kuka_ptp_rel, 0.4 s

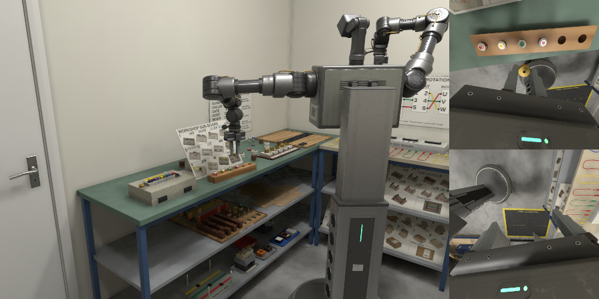R joints -29 147 61 115 -77 48 100, 417 -259 532, 0 0 -100, 90 -44 0, 110. L joints 73 90 -96 120 -70 -11 -34, 291 534 143, 0 0 -100, 46 -89 0, 24. Torso joints 897. Base. Camera -1510 580 635, 97 0 -25, 0 -100 -1

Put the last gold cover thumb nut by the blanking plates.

R: PTP_REL {A1 0.10, A2 -0.05, A3 0.13, A4 0.23, A5 0.03, A6 0.04, A7 0.24}
L: PTP_REL {A1 -0.02, A2 8.53, A3 -2.36, A4 -11.06, A5 4.62, A6 5.86, A7 14.74}
L: GRIP(0.0)
